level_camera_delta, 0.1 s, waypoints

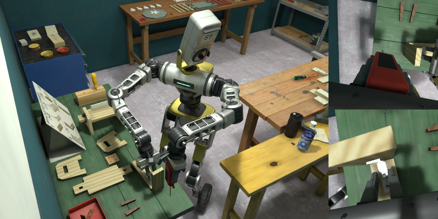R -42 1110 867, 21 93 -29, -84 2 -54, 20. L 42 934 736, -9 100 -4, -39 0 92, 42. Base. Camera 1988, 1 63 78, 100 -1 0

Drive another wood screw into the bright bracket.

R502501500500484502500 L501499501500500500490 B500500500
